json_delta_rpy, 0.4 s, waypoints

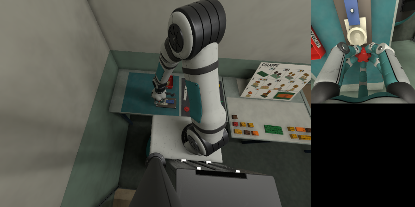R 361 191 873, 0 0 -100, -48 88 0, 22, tips 0 -19 146, 18 -6 146, 11 16 146, -11 16 146, -18 -6 146. Base. Camera -1 192 1689, 37 2 -93, 7 -100 0

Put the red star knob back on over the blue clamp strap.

{"arm": {"position": {"x": 8.1, "y": -58.1, "z": -1.0}, "rotation": {"roll": 0.2, "pitch": -0.1, "yaw": 39.3}, "grip": 0.05, "thumb": {"thumb_x": 0.0, "thumb_y": 24.8, "thumb_z": -15.7}, "index": {"index_x": -33.4, "index_y": 10.1, "index_z": -25.8}, "middle": {"middle_x": -19.4, "middle_y": -27.5, "middle_z": -25.2}, "ring": {"ring_x": 19.8, "ring_y": -27.5, "ring_z": -24.5}, "little": {"little_x": 32.0, "little_y": 9.0, "little_z": -24.0}}}
